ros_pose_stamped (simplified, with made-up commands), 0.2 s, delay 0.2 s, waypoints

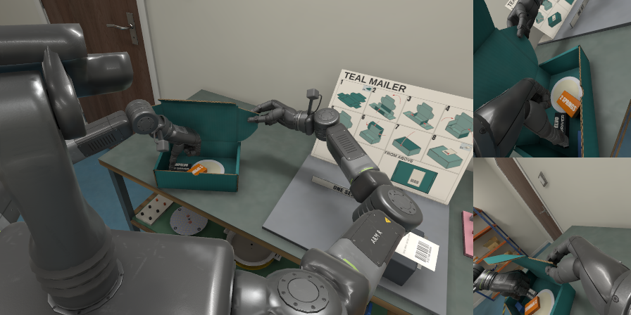R 652 -150 981, -18 94 -30, 97 21 9, 0, tips 15 39 124, 24 52 126, 6 53 125, -10 43 56, -22 42 51. L 575 29 861, 10 -1 -99, -53 85 -6, 38, tips 15 15 122, 20 -37 69, 5 -40 64, -10 -40 66, -22 -39 60. Base. Camera -83 -154 1441, 76 5 -65, 8 -100 3
right_pose: {position: {x: 0.6517, y: -0.1496, z: 0.9812}, orientation: {x: -0.485, y: -0.642, z: -0.399, w: 0.440}}
right_gripper: {position: 0.0000}
right_thumb: {thumb_x: 0.0152, thumb_y: 0.0389, thumb_z: 0.1239}
right_index: {index_x: 0.0241, index_y: 0.0517, index_z: 0.1257}
right_middle: {middle_x: 0.0064, middle_y: 0.0533, middle_z: 0.1252}
right_ring: {ring_x: -0.0104, ring_y: 0.0432, ring_z: 0.0557}
right_little: {little_x: -0.0220, little_y: 0.0418, little_z: 0.0511}
left_pose: {position: {x: 0.5749, y: 0.0292, z: 0.8607}, orientation: {x: -0.276, y: 0.960, z: -0.019, w: 0.048}}
left_gripper: {position: 0.0384}
left_thumb: {thumb_x: 0.0145, thumb_y: 0.0149, thumb_z: 0.1218}
left_index: {index_x: 0.0202, index_y: -0.0369, index_z: 0.0686}
left_middle: {middle_x: 0.0054, middle_y: -0.0399, middle_z: 0.0637}
left_ring: {ring_x: -0.0096, ring_y: -0.0398, ring_z: 0.0662}
left_little: {little_x: -0.0216, little_y: -0.0394, little_z: 0.0597}
base: {forward: 0.0000, left: 0.0000, turn_left: 0.000}

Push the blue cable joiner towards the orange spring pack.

right_pose: {position: {x: 0.6512, y: -0.1494, z: 0.9801}, orientation: {x: -0.485, y: -0.643, z: -0.397, w: 0.439}}
right_thumb: {thumb_x: 0.0178, thumb_y: 0.0552, thumb_z: 0.1173}
right_index: {index_x: 0.0212, index_y: 0.0419, index_z: 0.1217}
right_middle: {middle_x: 0.0063, middle_y: 0.0508, middle_z: 0.1241}
right_ring: {ring_x: -0.0101, ring_y: 0.0426, ring_z: 0.0556}
right_little: {little_x: -0.0212, little_y: 0.0409, little_z: 0.0512}
left_pose: {position: {x: 0.5592, y: 0.0342, z: 0.8556}, orientation: {x: -0.274, y: 0.961, z: -0.042, w: -0.018}}
left_gripper: {position: 0.0373}
left_thumb: {thumb_x: 0.0155, thumb_y: 0.0143, thumb_z: 0.1222}
left_index: {index_x: 0.0202, index_y: -0.0380, index_z: 0.0676}
left_middle: {middle_x: 0.0054, middle_y: -0.0398, middle_z: 0.0638}
left_ring: {ring_x: -0.0098, ring_y: -0.0409, ring_z: 0.0657}
left_little: {little_x: -0.0208, little_y: -0.0395, little_z: 0.0590}
base: {forward: -0.0002, left: 0.0001, turn_left: 0.000}
